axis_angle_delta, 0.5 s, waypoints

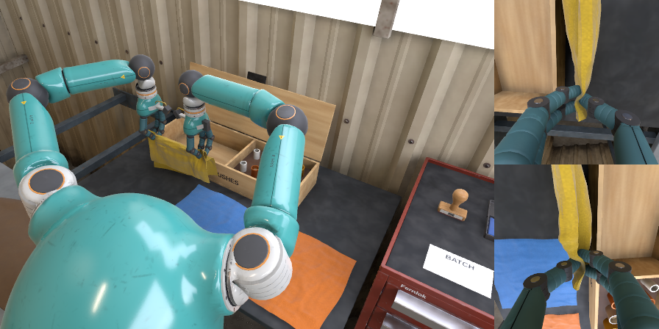R 494 96 134, 3 -1 -100, 98 -21 4, 0, tips 0 -3 145, 12 8 148, -12 15 144. L 533 277 134, 4 0 -100, -98 21 -4, 0, tips 0 11 144, 12 -1 146, -12 -3 144. Base. Camera -280 -339 789, 74 27 -62, 36 -93 2

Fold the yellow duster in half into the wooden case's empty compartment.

right position: 4.6 -1.0 -0.5; rotation: -0.22 -0.98 -0.01 2.7; thumb: 0.0 1.3 -0.7; index: 0.0 -1.6 -0.7; middle: 0.0 -0.3 -0.1
left position: 4.5 -0.9 -0.5; rotation: -0.27 -0.96 0.01 2.8; thumb: 0.0 -0.9 -0.3; index: 0.0 1.1 -0.5; middle: 0.0 0.5 -0.2
base: 0.0 0.0 0.0
